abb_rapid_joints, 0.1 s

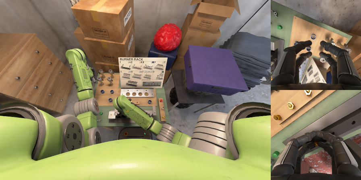R joints -55 -28 58 69 137 123 -47, 279 83 50, 0 -1 -100, -51 -86 1, 0, tips 18 -5 145, 18 7 145, -18 13 145, -18 -12 145. L joints 18 -3 64 53 118 151 -61, 510 341 189, 0 0 -100, 94 34 0, 22, tips 18 19 146, 18 -19 146, -18 -19 146, -18 19 146. Torso joints 787. Base. Head 0 62. Camera 97 1 808, 47 0 -88, 0 -100 0
T_ROB_R: MoveAbsJ [-54.9,-27.9,57.7,69.1,137.2,123.1,-47.3], vmax, fine, tool0;
T_ROB_R: g_MoveTo 0.0;
T_ROB_R: Set_thumb [18.4,-5.2,145.0];
T_ROB_R: Set_index [18.4,7.4,145.0];
T_ROB_R: Set_middle [-18.4,13.0,144.8];
T_ROB_R: Set_ring [-18.4,-12.0,144.5];
T_ROB_L: MoveAbsJ [18.5,-2.6,64.0,52.6,117.8,150.5,-61.1], vmax, fine, tool0;
T_ROB_L: g_MoveTo 21.7;
T_ROB_L: Set_thumb [18.4,18.8,146.0];
T_ROB_L: Set_index [18.4,-18.9,146.3];
T_ROB_L: Set_middle [-18.4,-18.9,146.3];
T_ROB_L: Set_ring [-18.4,18.8,146.3];
Set_torso [786.9];
Set_base [0.0,0.0,0.0];
Set_head [-0.1,62.0];

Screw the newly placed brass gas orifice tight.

T_ROB_R: MoveAbsJ [-54.7,-28.0,56.1,71.5,137.2,123.6,-36.2], vmax, fine, tool0;
T_ROB_R: Set_thumb [18.4,-2.6,143.9];
T_ROB_R: Set_index [18.4,2.4,143.1];
T_ROB_R: Set_middle [-18.4,-0.9,138.9];
T_ROB_R: Set_ring [-18.4,1.6,138.7];
T_ROB_L: Set_thumb [18.4,18.9,146.0];
T_ROB_L: Set_index [18.4,-19.0,146.2];
T_ROB_L: Set_middle [-18.4,-19.0,146.2];
T_ROB_L: Set_ring [-18.4,18.9,146.2];
Set_base [0.0,-0.1,0.0];
